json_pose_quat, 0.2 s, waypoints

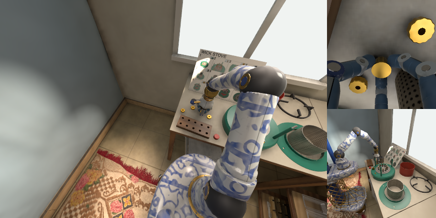R 528 69 820, 0 -1 -100, 99 -11 0, 21, tips 0 -19 147, 16 9 147, -16 9 147. Base. Camera -4 173 1519, 55 18 -81, 32 -95 0
{"arm": {"position": [0.528, 0.069, 0.820], "rotation": [0.003, 0.746, 0.666, -0.003], "gripper": 0.021, "thumb": [0.000, -0.019, 0.147], "index": [0.016, 0.009, 0.147], "middle": [-0.016, 0.009, 0.147]}, "base": [0.000, 0.000, 0.000]}

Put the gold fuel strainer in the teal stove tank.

{"arm": {"position": [0.528, 0.069, 0.821], "rotation": [0.003, 0.745, 0.667, -0.002], "gripper": 0.003, "thumb": [0.000, -0.014, 0.147], "index": [0.011, 0.006, 0.146], "middle": [-0.010, 0.006, 0.146]}, "base": [-0.001, 0.000, 0.001]}
